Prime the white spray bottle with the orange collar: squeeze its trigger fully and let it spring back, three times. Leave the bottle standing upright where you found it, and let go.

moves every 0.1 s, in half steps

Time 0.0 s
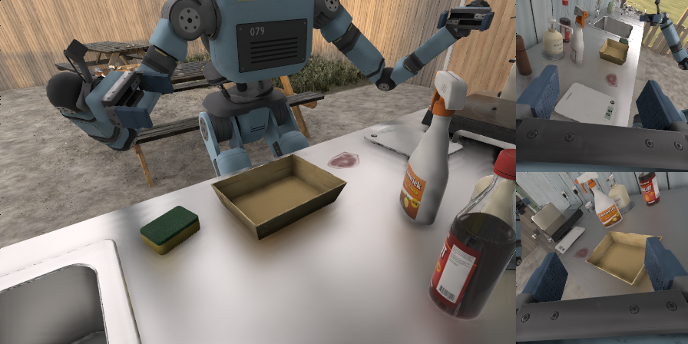C530 R456535384598507482481533408094e386587472 L643516478434507425425495566094e644578583

hold
R508500500500500502500
R523498499
R551496500497500505500
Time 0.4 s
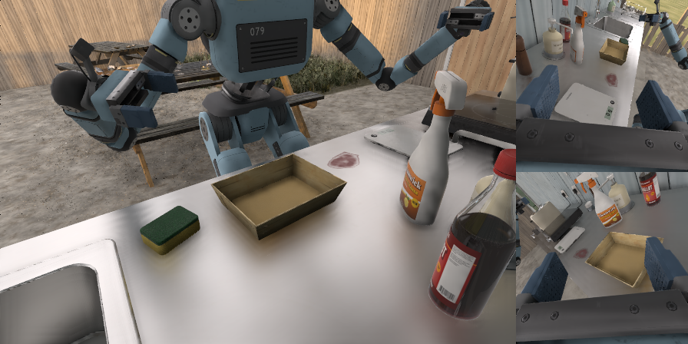C530 R460535384598508482480533408094e387587471 L643516478434507425425495566094e644578583

R580494500495500511500
R597494500495500513500
R601494499493500513500
R600494501493498513500e524482442
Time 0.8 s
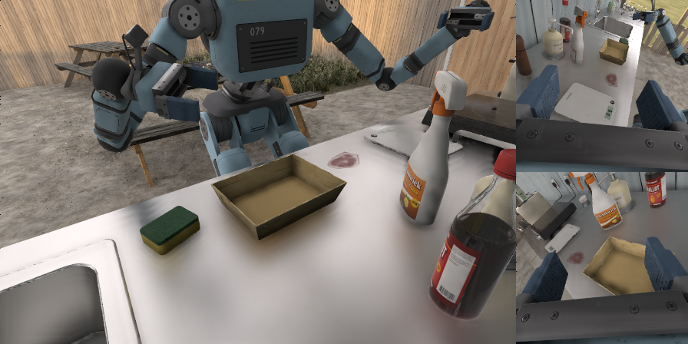C530 R481534384597517482478526406094e388583462 L643516478434507425425495566094e644578583

R600494501495498513500e531482437
R601494499495500513500e535480436
R601494499493500513500e546482437
R599496499493500513500e555484439 L500500500
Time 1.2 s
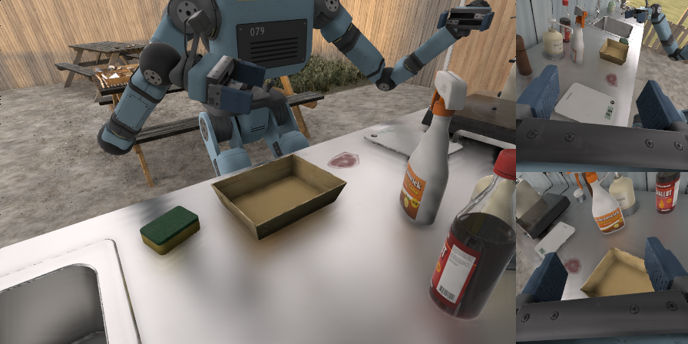C530 R504533383595526481476519405094e396579448 L643516478434507425425495566094e644578583

R599498497495500513500e565486441
R601498497495500513500e573488443
R603498498493500513500e580488447
R601500497492500515500e585488452
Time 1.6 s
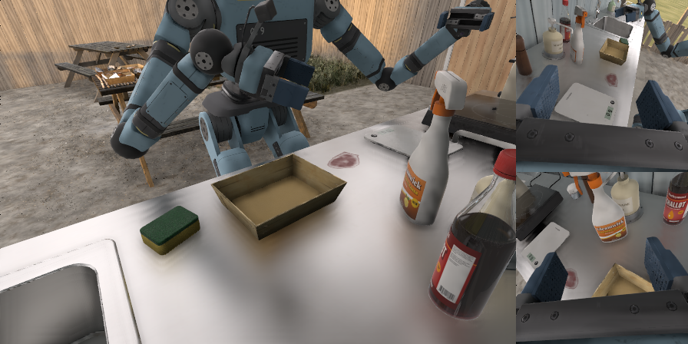C530 R526532383592534480475512404094e412576435 L643516478434507425425495566094e644578583

R599500497495500513500
R600502495495500513500
R602506495495498513500
R602510493493498513500
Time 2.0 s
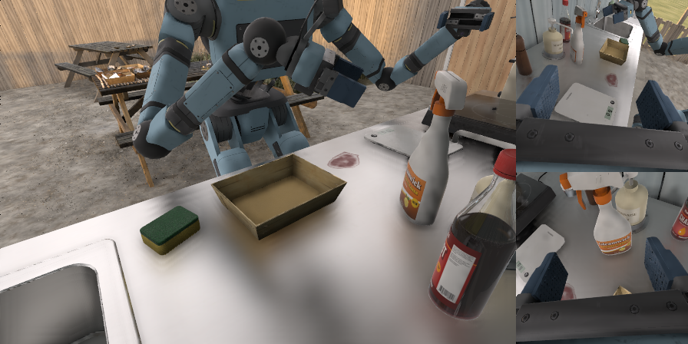C530 R548533382588543479475505403094e431572426 L643516478434507425425495566094e644578583

R601516491493500513500
R580518490495500511500
R551516493496500507500
R526510496
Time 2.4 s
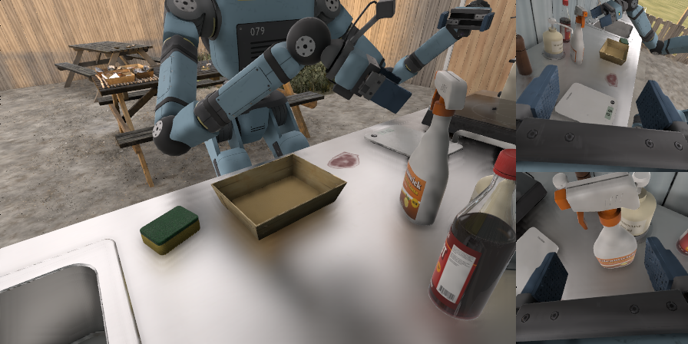C530 R564537380585548478475500403094e446569423 L643516478434507425425495566094e644578583

R509504498500500502500
hold
hold
R509506496
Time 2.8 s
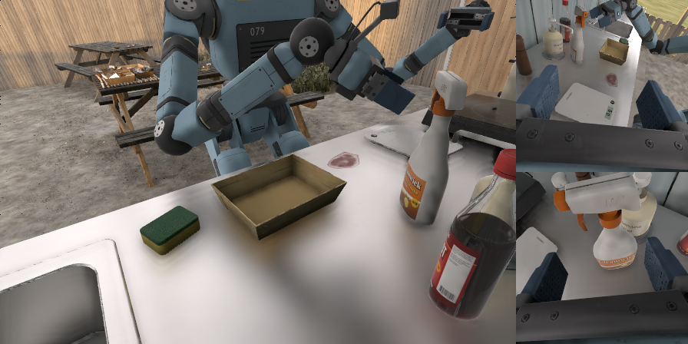C530 R564537379584549478475500403094e447569423 L643516478434507425425495566094e644578583

R518516492
R529524488
R536528486
R540528487
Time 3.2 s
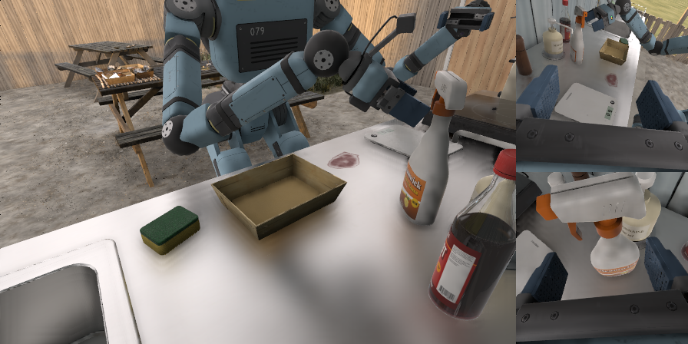C530 R571543377585549478475500403094e452569423 L643516478434507425425495566094e644578583

R540524487
R540520489
R538514488e536500506
R529508492
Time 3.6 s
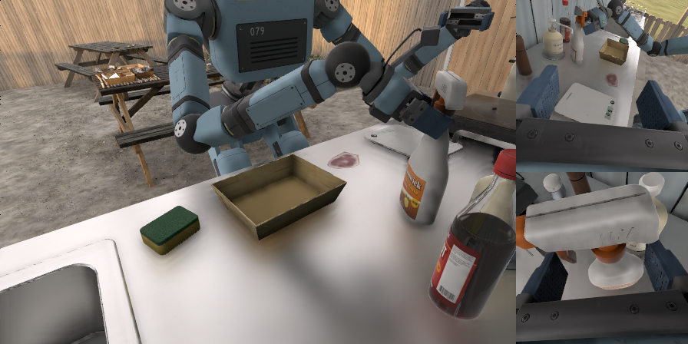C530 R580547374585549478475500403094e460569424 L643516478434507425425495566094e644578583

R517504496
hold
hold
hold
R500500500500500498460
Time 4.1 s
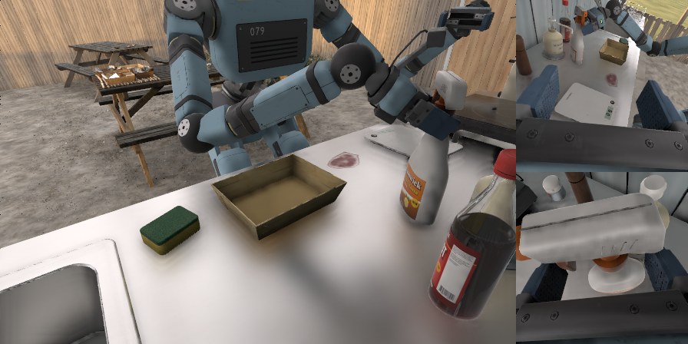C530 R581547374584549478475500403094e462569424 L643516478434507425425495566094e644578583

R500500500500500498460
R500500500500500500460
R500498500500500500465
hold
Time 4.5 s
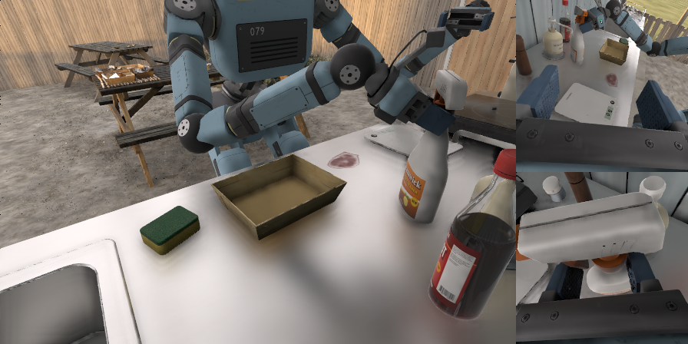C530 R581547374585548478475500403052e462569424 L643516478434507425425495566094e644578583

R500500500
hold
hold
R500500500502500500516
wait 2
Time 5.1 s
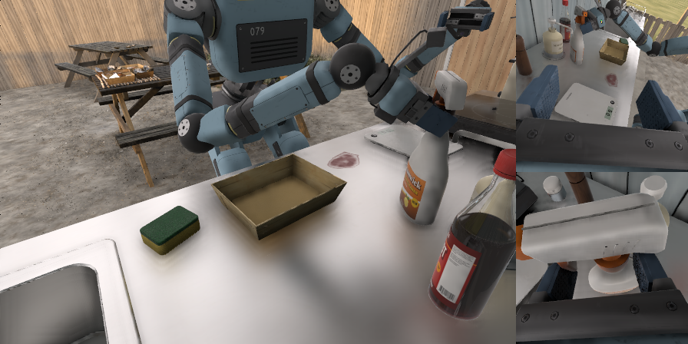C530 R581547374585548478475500403068e462569424 L643516478434507425425495566094e644578583

hold
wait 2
R500500498500500500474
hold
hold
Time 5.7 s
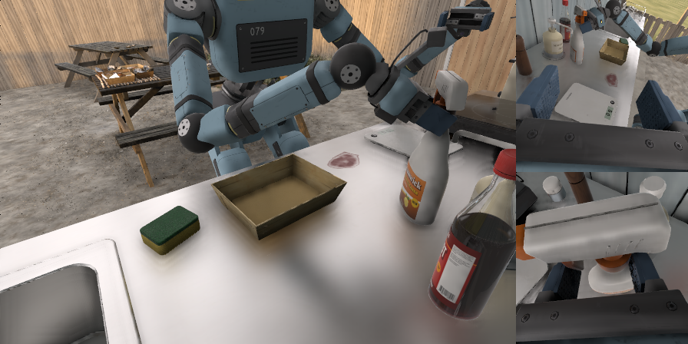C530 R581547374585548478475500403052e462569424 L643516478434507425425495566094e644578583

hold
hold
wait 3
R500500500502500500516
hold
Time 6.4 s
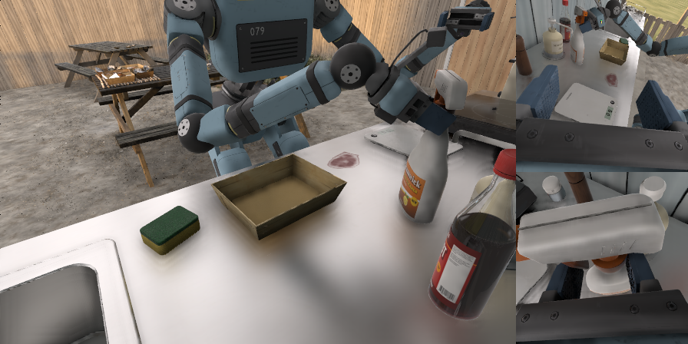C530 R581547374585548478475499403055e462569424 L643516478434507425425495566094e644578583

hold
hold
hold
hold
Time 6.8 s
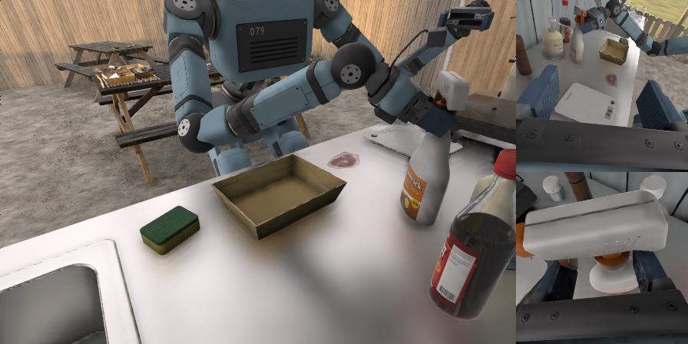C530 R581547374585549478475500403068e462568424 L643516478434507425425495566094e644578583

hold
R500500500500500500474
hold
hold
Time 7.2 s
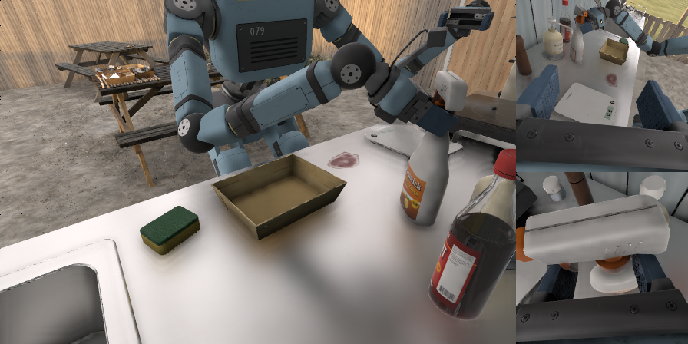C530 R581547374585549478475500403060e462568424 L643516478434507425425495566094e644578583

hold
hold
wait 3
R500500500502500499540
R500500500502500499540
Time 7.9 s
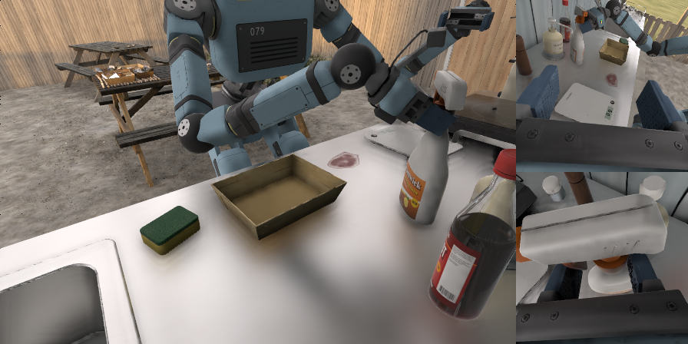C530 R581547374585548478475500403069e462569424 L643516478434507425425495566094e644578583

R500500500500500500539
R500500500500500500500
hold
hold
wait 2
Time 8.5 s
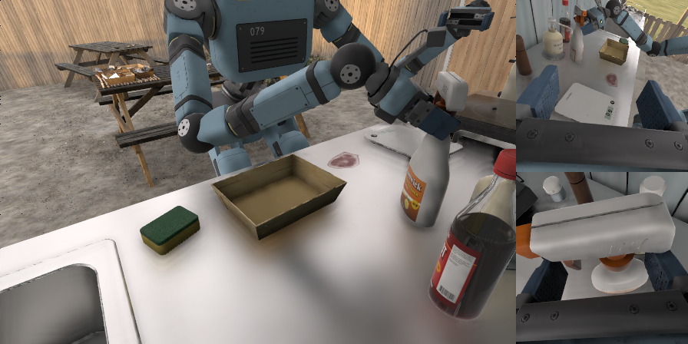C530 R581547374585548478475500403094e462569424 L643516478434507425425495566094e644578583

R491500502
R480500506
R465498510
R450496513
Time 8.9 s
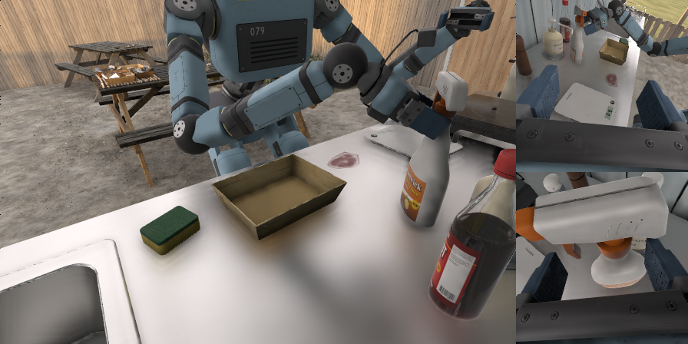C530 R577546375585548478474500403094e457570424 L643516478434507425425495566094e644578583

R437492516
R429486520
R428478520
R432474517
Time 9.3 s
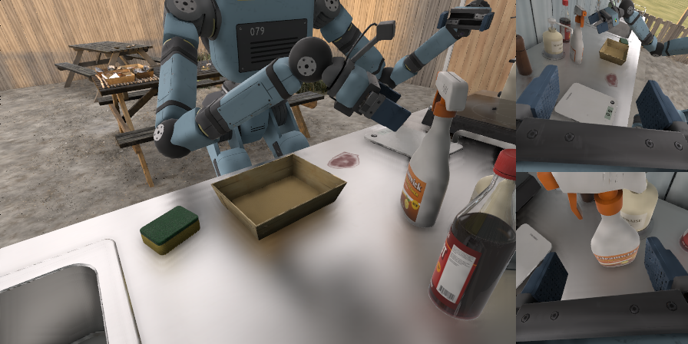C530 R562543379585548478474500403094e444572425 L643516478434507425425495566094e644578583

R448476512
R467482509
R486492505
R498498501
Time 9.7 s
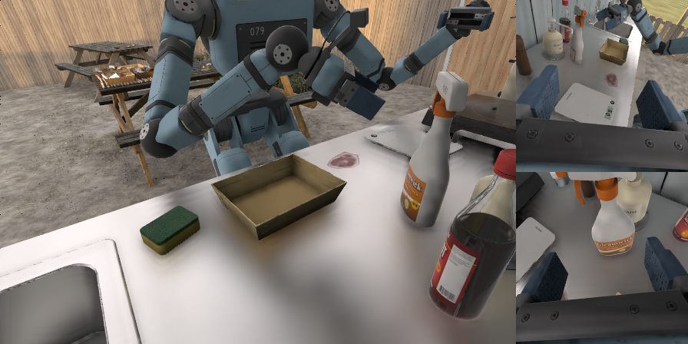C530 R554539381585548478474500403094e437571425 L643516478434507425425495566094e644578583

hold
hold
hold
hold
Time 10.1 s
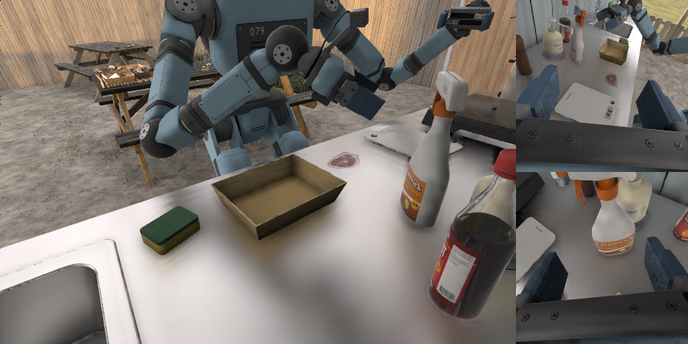C530 R554539381585548478475500403094e437571425 L643516478434507425425495566094e644578583

R500500500
hold
hold
hold
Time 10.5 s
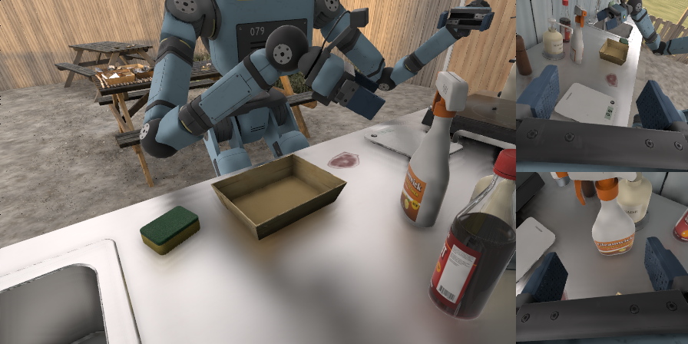C530 R554539381585548478475500403094e437571425 L643516478434507425425495566094e644578583

done
